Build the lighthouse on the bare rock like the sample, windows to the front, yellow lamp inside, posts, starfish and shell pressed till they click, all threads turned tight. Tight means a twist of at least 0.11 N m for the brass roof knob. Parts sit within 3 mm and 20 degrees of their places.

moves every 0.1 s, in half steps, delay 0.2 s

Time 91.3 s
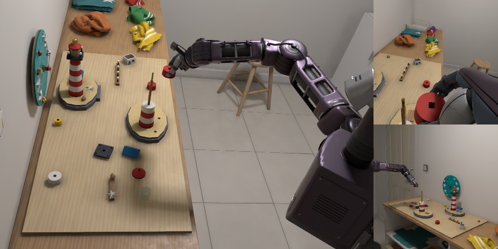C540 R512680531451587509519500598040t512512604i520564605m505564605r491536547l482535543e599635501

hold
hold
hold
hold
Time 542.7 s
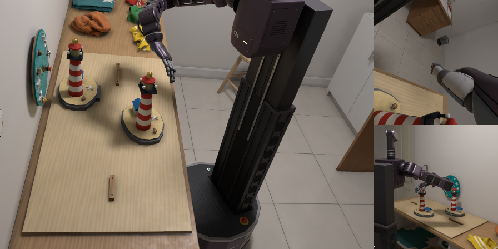C540 R504696546480590461589499454000t547574573i515589604m503584605r487592600l468591582e503661635

Rt483480494l508483471
Rt492491497i500497499m500498494
Rt497496498i500497499m500500496l501500495
R502494496t498497499i500496499
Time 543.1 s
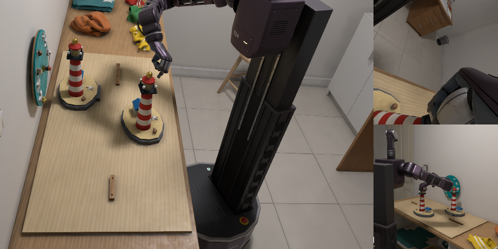C540 R504696546480590461589499454000t521541569i514544606m505536566r491534557l481532554e503661635

R501484494502500496500t498498499
R497466492506502491500i500497499
R495444489509504485500i500499500
R490428480514506477500e471464462
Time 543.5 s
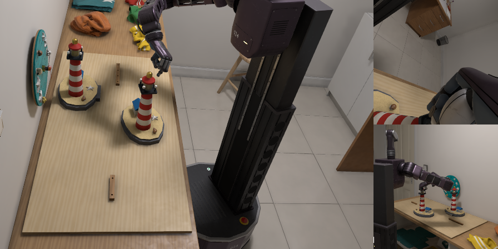C540 R504694545483591463589498454000t518537568i514540604m505537563r491534556l481532550e502660634

R482422469516506470500e463448450
R472432454517506468500e459442433
R463454436517504468500e463448417
R459486429515504469500e471464407
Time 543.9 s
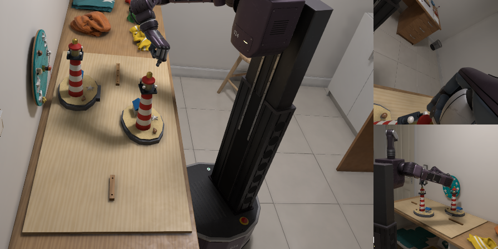C540 R501681542496596471586488450000t518537568i514540605m505537563r491534556l481532550e497654628

R460518431514502470500e481478405
R469546444512502471500e491494413
R478564462511502474500e498504427
R489562479510502479500e503512446
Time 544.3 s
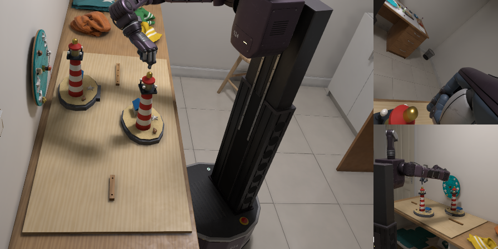C540 R494680529517597481581475447000t518537568i514540605m505537563r491534556l481532550e491646610

R493546490506500487500e505514463
R498526494503500493500
hold
hold
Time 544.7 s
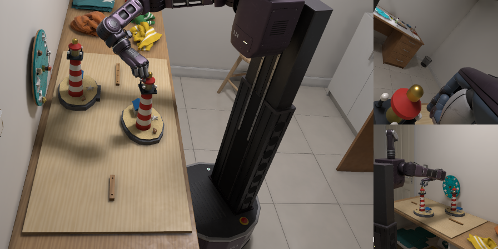C540 R491690525530594486577467445000t518537568i514540605m505537563r491534556l481532550e491648598

hold
R504506502
R505514504
R507520503
R506518501
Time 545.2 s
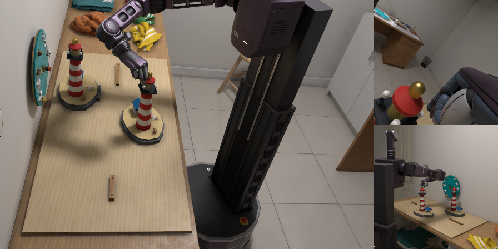C540 R492692525530594487577467445000t518537568i514540605m505537563r491534556l481532550e492649597

R504516500
R503514498
R502514499
hold
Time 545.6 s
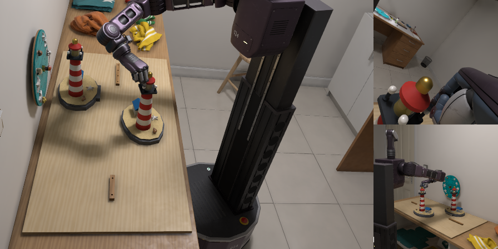C540 R492695526530594486577467445000t518537568i514540605m505537563r491534556l481532550e492651597

hold
hold
hold
hold
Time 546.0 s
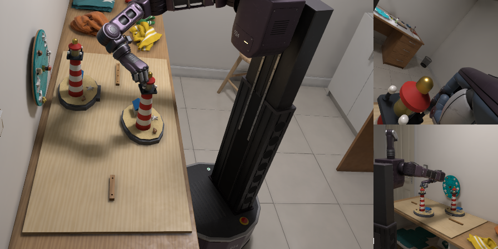C540 R492695525531594486577467445000t518537568i514540605m505537563r491534556l481532550e492651597

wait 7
R502516499
R501520502
hold
hold
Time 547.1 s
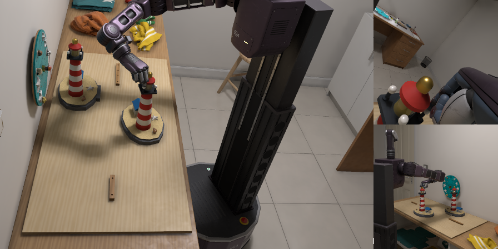C540 R492695525530594486577467445000t518537568i514540605m505537563r491534556l481532550e492651597

hold
R502512499
R502504499
R501494497
R501484497
